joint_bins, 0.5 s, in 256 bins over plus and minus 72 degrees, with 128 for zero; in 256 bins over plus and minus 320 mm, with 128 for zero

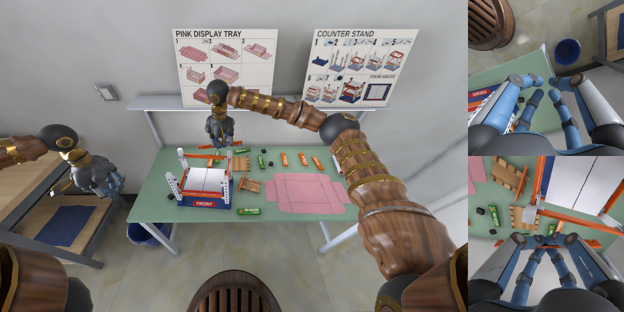R joints 17 85 -81 96 77 -96 21, 697 65 252, 17 3 -99, 55 83 11, 8, tips 0 -14 178, 13 -2 177, -1 13 177, -13 1 178. L joints 93 97 -98 124 91 -79 -35, 474 521 187, 0 0 -100, -42 91 1, 22, tips 0 21 179, 21 0 178, 0 -20 179, -21 0 179. Torso joints 319. Base. Head 0 46. Camera 117 4 765, 69 0 -72, 0 -100 0

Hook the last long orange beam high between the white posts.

116 135 129 140 145 125 154 0 128 128 128 128 129 128 128 128 128 128 128 128 128 128 127 128 127 129 128 28 128 128 128 128 128 128 128 128 128 128 128 128 130 128 128 128 128 128
